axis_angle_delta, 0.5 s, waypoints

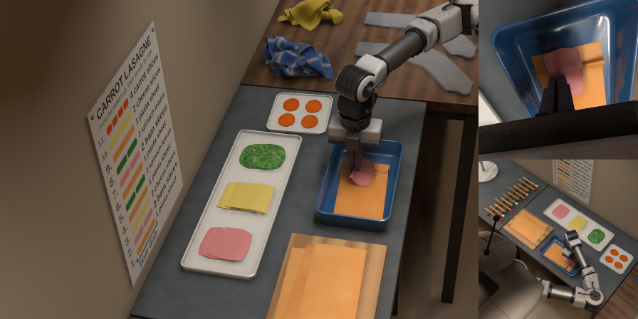R 621 -23 834, -1 -1 -100, -100 0 1, 3. Base. Camera 404 1284 1980, 27 -72 -64, -96 -28 -9

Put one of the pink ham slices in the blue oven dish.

position: -1.0 0.0 -1.5; rotation: -0.19 -0.87 0.46 0.2; gripper: 3.6
